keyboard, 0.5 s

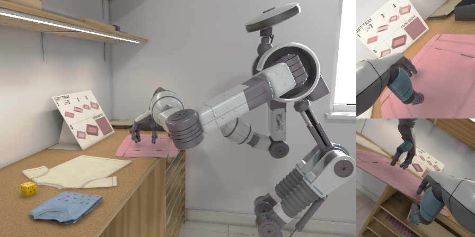R -11 433 1710, -48 88 0, -88 -48 0, 23, tips 25 28 134, 25 89 135, 8 55 93. L -167 387 1573, 2 100 -1, 92 -2 -40, 70, tips 21 -13 153, 30 -103 155, 6 -103 155. Base. Camera 428, 0 17 98, 100 0 0

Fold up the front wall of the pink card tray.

R> a28 f2 w6 q1 x1 L> d23 f16 s15 i1 e3 j1 x1
